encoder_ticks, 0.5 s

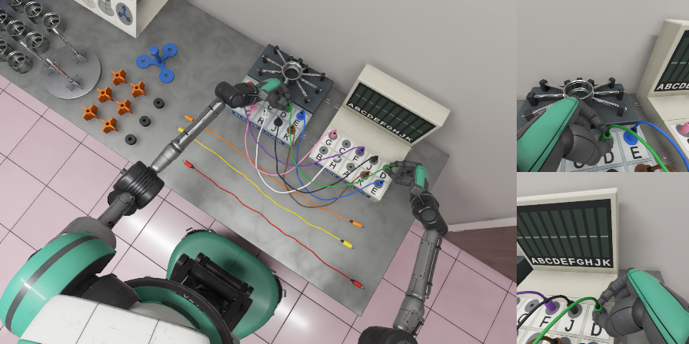R joints 64 41 -71 48 115 -33 2, 681 -267 894, 9 65 -76, 99 -16 -1, 1, tips 15 36 124, 17 59 126, 6 45 63, -10 43 56, -22 42 51. L joints 46 13 -23 57 47 -48 25, 684 102 894, 6 -63 -77, -99 -13 3, 1, tips 16 -37 124, 16 -61 125, 6 -45 62, -10 -43 56, -22 -42 50. Torso joints 312. Base. Camera 275 -58 1877, 18 12 -98, 54 -84 0
2780,2516,1239,2600,3362,1678,2076,1,15,36,124,17,59,126,6,45,63,-10,43,56,-22,42,51,2568,2197,1788,2701,2586,1497,2337,1,16,-37,124,16,-61,125,6,-45,62,-10,-43,56,-22,-42,50,312,0,0,2048

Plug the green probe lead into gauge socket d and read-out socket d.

2779,2516,1239,2599,3363,1677,2074,6,15,32,124,16,63,126,6,45,64,-10,43,56,-22,42,51,2567,2198,1789,2705,2587,1495,2338,6,16,-33,124,16,-64,125,6,-46,62,-11,-43,56,-22,-42,50,312,0,0,2048
